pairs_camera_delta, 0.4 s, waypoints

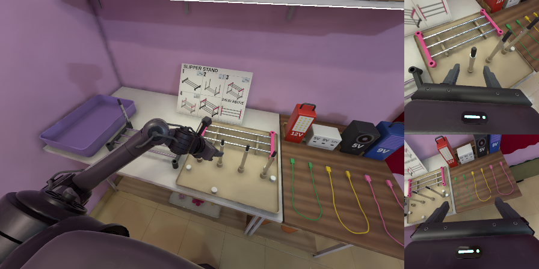R 469 162 288, 20 5 98, 89 42 -20, 110. L 51 58 654, 54 18 82, 63 55 -54, 56. Base. Head 26 45. Camera 664, 0 -70 -71

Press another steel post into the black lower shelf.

R: position x=+0 y=+0 z=+0 | L: position x=+17 y=+6 z=+25 rotation rx=+0.0 ry=+0.3 rz=+0.4 grip=-22
